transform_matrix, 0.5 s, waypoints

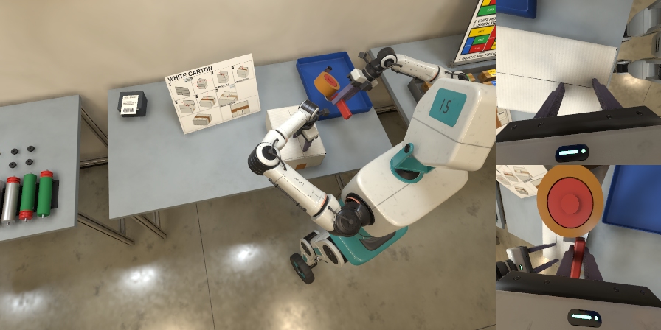R 476 -149 237, 13 51 -85, -28 -80 -53, 22. L 435 61 137, 0 -8 -100, -100 3 0, 70. Base. Camera 25 613 1264, 35 -23 -91, -53 -85 1
right matrix: 0.950 -0.285 0.130 0.476 -0.310 -0.801 0.513 -0.149 -0.042 -0.527 -0.849 0.237; gripper: 0.022
left matrix: -0.031 -1.000 0.001 0.435 -0.997 0.031 -0.078 0.061 0.077 -0.003 -0.997 0.137; gripper: 0.070
base: 0.000 0.000 0.000

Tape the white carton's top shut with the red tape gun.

right matrix: 0.755 -0.626 0.194 0.584 -0.519 -0.390 0.761 -0.106 -0.401 -0.675 -0.619 0.328; gripper: 0.000
left matrix: -0.031 -1.000 0.000 0.435 -0.996 0.031 -0.081 0.061 0.081 -0.002 -0.997 0.130
